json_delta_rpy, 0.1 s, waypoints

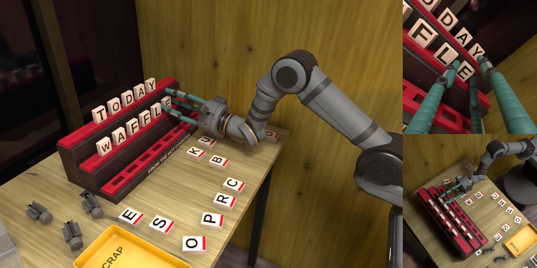R 850 -69 125, 99 0 12, -12 0 99, 49. Base. Camera 323 637 571, 41 -72 -55, -87 -50 0

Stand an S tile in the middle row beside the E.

{"arm": {"position": {"x": -27.3, "y": 7.4, "z": 20.0}, "rotation": {"roll": -0.5, "pitch": 10.7, "yaw": 2.1}}, "base": {"forward": 0.5, "left": 0.0, "turn_left": 0.0}}
